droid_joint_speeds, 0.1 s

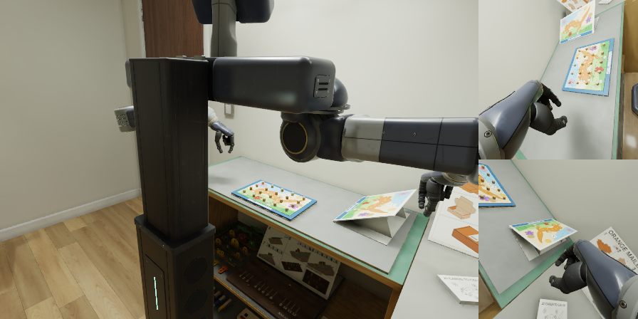R joints 101 98 -99 103 118 -45 -35, 403 -409 190, 3 2 -100, 91 42 4, 12, tips 15 28 125, 15 66 126, 6 44 74, -10 40 66, -21 39 60. L joints 96 78 -86 101 107 -68 -46, 399 357 177, 3 -3 -100, -68 73 -4, 12, tips 15 -28 124, 15 -66 126, 6 -43 74, -10 -40 66, -21 -39 59. Torso joints 634. Base. Camera -398 -443 518, 71 63 -32, 68 -74 4

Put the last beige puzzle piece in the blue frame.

[0.00, 0.01, 0.02, 0.00, 0.01, -0.01, 0.01, 0.88, 0.000, 0.000, 0.000, 0.000, 0.000, 0.000, 0.000, 0.000, 0.000, 0.000, 0.000, 0.000, 0.000, 0.000, 0.000, 0.27, 0.19, 0.00, 0.04, -0.25, 0.34, 0.83, 0.88, 0.000, 0.000, 0.000, 0.000, 0.000, 0.000, 0.000, 0.000, 0.000, 0.000, 0.000, 0.000, 0.000, 0.000, 0.000, -0.007, 0.000, 0.000, 0.00]
